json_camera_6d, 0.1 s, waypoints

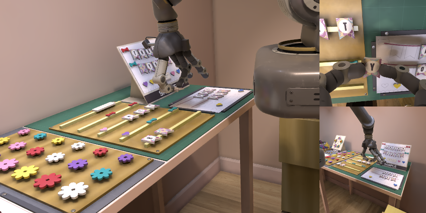R 48 -55 1029, 13 93 35, 64 -35 68, 21, tips 0 -24 158, 30 119 162, 0 20 160, -30 123 159. Camera 321, -9 -95 -30
{"arm": {"position": [0.048, -0.055, 1.029], "rotation": [-0.758, -0.136, 0.638, 0.639, -0.351, 0.685], "gripper": 0.021, "thumb": [0.000, -0.024, 0.158], "index": [0.030, 0.119, 0.162], "middle": [0.000, 0.020, 0.160], "ring": [-0.030, 0.123, 0.159]}}

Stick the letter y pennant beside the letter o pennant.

{"arm": {"position": [0.135, -0.058, 1.070], "rotation": [-0.756, -0.131, 0.641, 0.645, -0.310, 0.698], "gripper": 0.018, "thumb": [0.000, -0.023, 0.158], "index": [0.030, 0.122, 0.159], "middle": [0.000, 0.018, 0.160], "ring": [-0.030, 0.123, 0.159]}}
